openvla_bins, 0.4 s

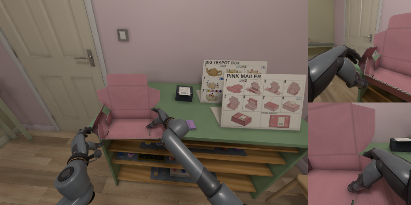R -19 98 731, -69 37 63, 17 -76 63, 79, tips 21 -1 124, 28 94 125, 6 94 125, -16 90 121. L -270 160 584, 20 3 98, 74 65 -18, 65, tips 17 -6 124, 27 -88 125, 6 -88 125, -16 -88 121. Base. Camera 1323, 0 -82 -57

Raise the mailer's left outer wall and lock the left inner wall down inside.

128 128 128 128 128 128 164 129 130 128 128 128 127 128 128 128 128 128 128 128 127 128 128 128 128 172 128 128 128 128 128 128 128 128 128 128 128 128 128 128 128
